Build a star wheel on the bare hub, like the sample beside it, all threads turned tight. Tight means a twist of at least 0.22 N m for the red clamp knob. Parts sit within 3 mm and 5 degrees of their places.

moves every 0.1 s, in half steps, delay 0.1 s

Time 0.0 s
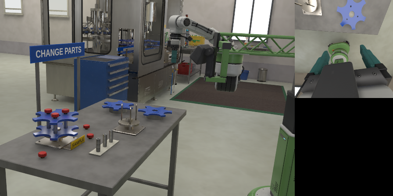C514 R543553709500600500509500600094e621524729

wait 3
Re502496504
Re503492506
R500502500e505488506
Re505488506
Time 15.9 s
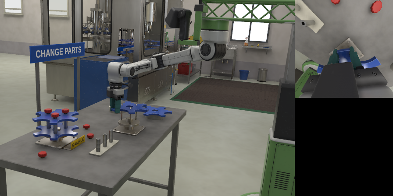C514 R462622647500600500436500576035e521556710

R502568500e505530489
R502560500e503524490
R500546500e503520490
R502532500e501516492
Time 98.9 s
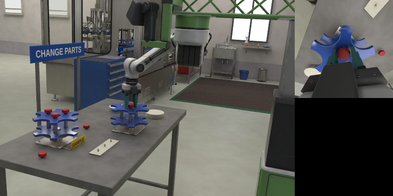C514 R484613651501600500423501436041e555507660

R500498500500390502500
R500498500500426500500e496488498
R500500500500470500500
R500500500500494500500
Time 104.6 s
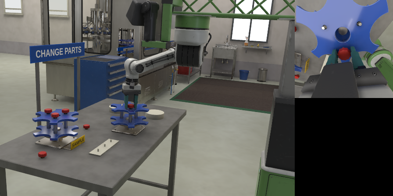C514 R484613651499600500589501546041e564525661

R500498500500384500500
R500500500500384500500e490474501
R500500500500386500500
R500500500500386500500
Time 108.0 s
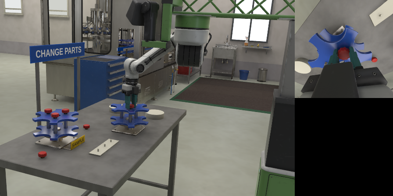C514 R484613651500600500413500451033e556509661

R500500500500616500500
R500500498500616500500e506516501
R500500498500616500500
R500500498500616500500
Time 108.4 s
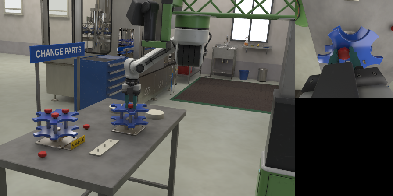C514 R484613651500600500405500532033e558512661

R500500500500616500500e508518501
R500500500500614500500
R500500500500614500500
R500500498500616500500e510522501
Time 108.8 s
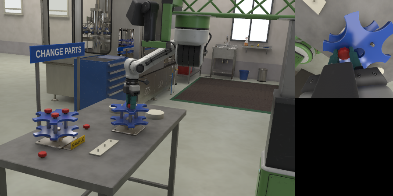C514 R484613651500600500460500592033e561517661

R498500498500616500500
R498500500500616500500e510520501
R498500500500616500500
R498500500500616500500e506524499
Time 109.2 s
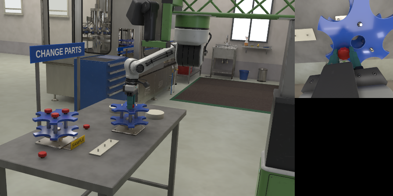C514 R484613651500600500541500591033e563521661

R498500500500616500500
R498500500500616500500e510526501
R500500500500616500500
R500500500500616500500e506526499
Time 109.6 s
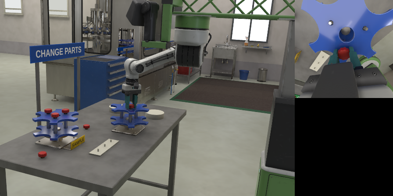C514 R484613651500600500595500530033e565527661

R500500500500616500500
R500500500500616500500e510528497
R500500500500594500500
R500500500500552500500
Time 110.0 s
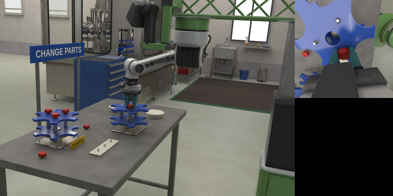C514 R484613651500600500587500450033e566533661

hold
hold
hold
R500500500500500500510
R500500500500500500508
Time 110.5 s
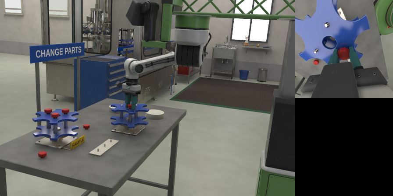C514 R484613651500600500579500439033e567533661

hold
hold
R500500500
hold
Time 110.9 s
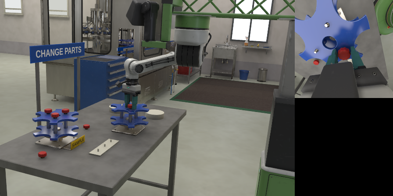C514 R484613651500600500579500439041e567533661

R500500500500478500500
R500500500500436500500e496480502
R500498500500404500500
R500498498500392500500e494470503
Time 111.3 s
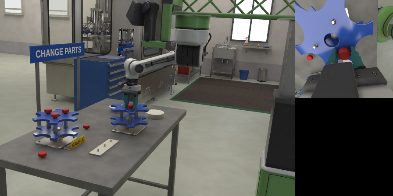C514 R484613651500600500597500474041e566530661

R500500498500388500500
R500500500500388500500e492472503
R500500500498388500500
R502498500500390500500e490470501
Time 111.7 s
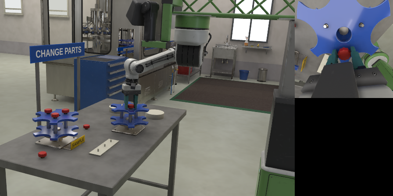C514 R484613651500600500586500552041e564525661

R500498500500390500500
R500500500500388500500
R500500500500388500500e486476499
R500498500500388500500
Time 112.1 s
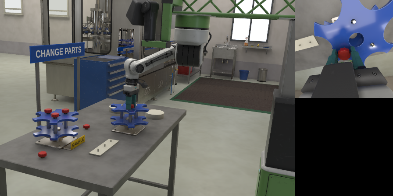C514 R484613651500600500522500598041e562520661

R500498500500388500500
R502500500500388500500e486476499
R502500500500388500500
R500498500500388500500
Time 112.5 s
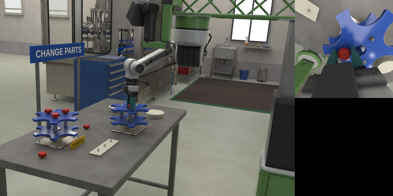C514 R484613651500600500453500588041e560516661

R500500500500390500500e490482499
R500500500500390500500
R500500500500388500500e490480499
R500498500500388500500
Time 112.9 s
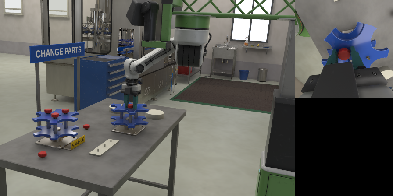C514 R484613651501600500402501518041e557511661

R500498500500388500500e488478497
R500500500500388500500
R500500500500390500500
R500498500500390500500e492482497
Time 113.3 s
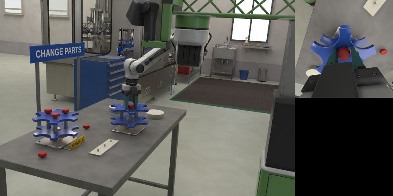C514 R484613651500600500419501441041e555507661

R500498500500388500500
R500498500500388500500e502500500
R500500498498388500500e510512503
R502500500498388500500
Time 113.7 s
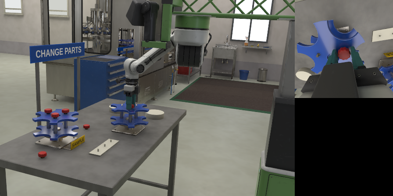C514 R484613651500600500487500401041e555507660

R500500500500410500500
R500500500500452500500
R500500500500484500500
hold
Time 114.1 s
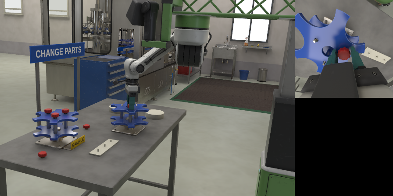C514 R484613651500600500529500404041e554506660

hold
R500498500500502500460
hold
hold
hold
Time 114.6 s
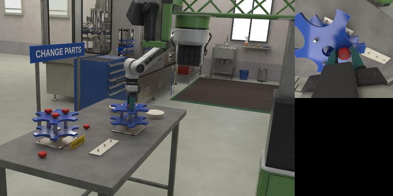C514 R484613651500600500528500404041e554506660

hold
R500500500
R500500500500504500500
R500500500500540500500
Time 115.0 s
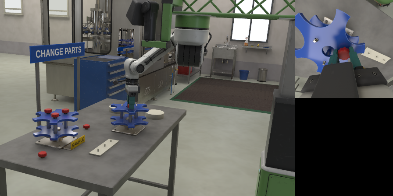C514 R484613651500600500528500404033e554506660

R500500500500584500500e506510501
R500500500500608500500
R500500500500612500500
R500500500500612500500
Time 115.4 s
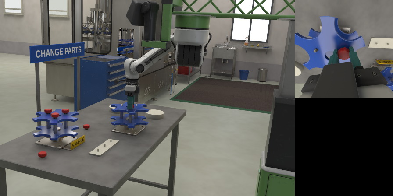C514 R484613651500600500469500405033e556509661

R500500500500614500500e506514501
R500500500500614500500
R500500500500612500500
R500500500500612498500
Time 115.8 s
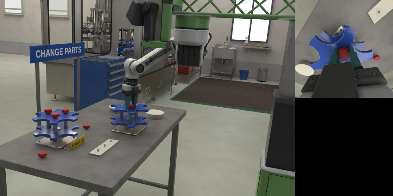C514 R484613651500600500410500457033e559513661

R500500500500614498500
R500500498500614498500e506518501
R500500498500614498500
R500500498500612498500
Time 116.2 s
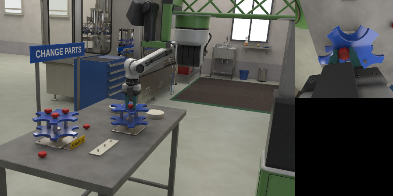C514 R484613651500600500407500537033e561518661

R500500500500612498500e508520501
R500500500500614498500
R500500500500614498500e508520501
R500500498498614500500
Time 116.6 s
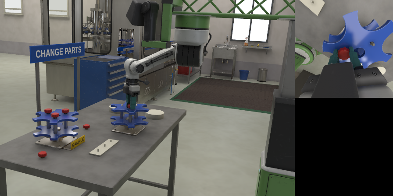C514 R484613651500600500464500593033e563523661

R498500498498612500500e508522499
R498500500498612500500
R498500500498614500500
R498500500498614500500e508530497
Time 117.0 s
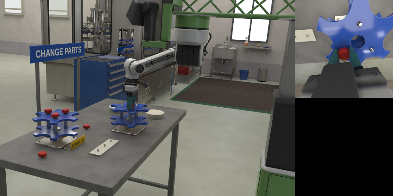C514 R484613651500600500543500590033e565528661

R498500500498614500500
R498500500500614500500e508528497
R498500500500612500500
R500500500500612502500e510530495
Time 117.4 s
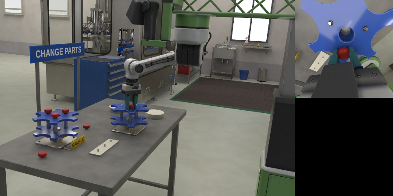C514 R484613651500600500592500540033e566533661

R500500500500614502500
R500500500500614502500e507532493
R500500500500608502500
R500500500500574500500
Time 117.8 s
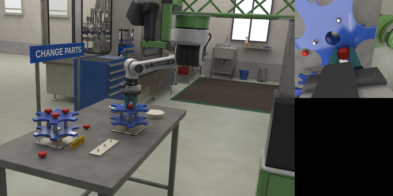C514 R484613651500600500588500452033e568541659

hold
R500500500500510500500
hold
hold
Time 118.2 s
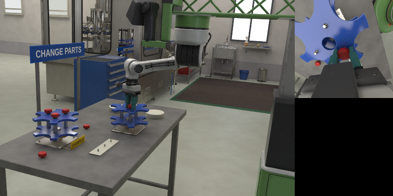C514 R484613651500600500576500434033e568542659

R500500500500504500517
hold
hold
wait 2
R500500500
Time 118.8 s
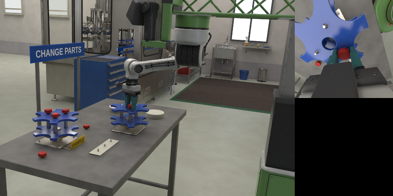C514 R484613651500600500575500434046e568542659

hold
hold
R500488500
R500468500e502478504
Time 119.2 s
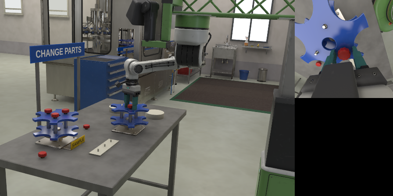C514 R484613651500600500574500433050e568542659

R488454503500482500500e491460509
R461456512500444500500
R435470518500412500500
R421486519500400500500
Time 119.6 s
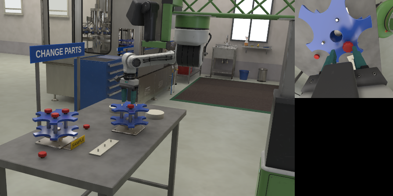C514 R478605653500600500589500455050e565536661

R417498520500398500500e419482510
R415506518498398500500e412490504
R415512516500398500500e414494500
R417518514500396502500e415502496
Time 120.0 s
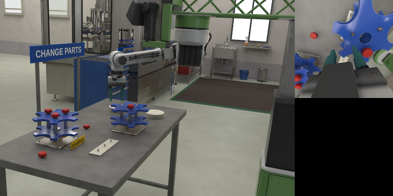C514 R461605657500600499597500526050e548533663

R419524512500396502500e417508492
R419524510500398502500e418510488
R420532505500398500500e418516482
R424538503502398500500e420520477
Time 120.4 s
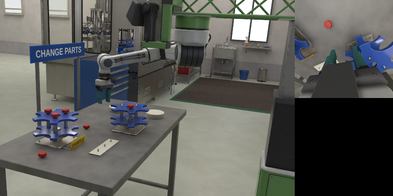C514 R441611659500600499545501589050e525535660

R428546503502396502500e421524473
R434554498500396502500e427532471
R443562495500398502500e435534470
R453568494500400502500e445536469
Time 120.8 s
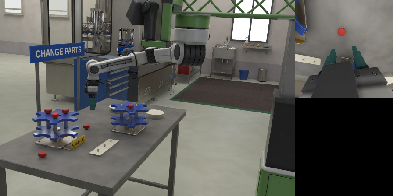C514 R427622659500600499473501596050e510541653

R465570495502406500500e453536468
R478566496502416500500e465534473
R488554497500432502500e480528482
R496538498500450502500
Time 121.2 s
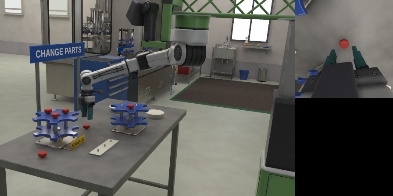C514 R422636658501600500423501564050e502548648

R498524498500470502500
R500512500500486500500
hold
hold
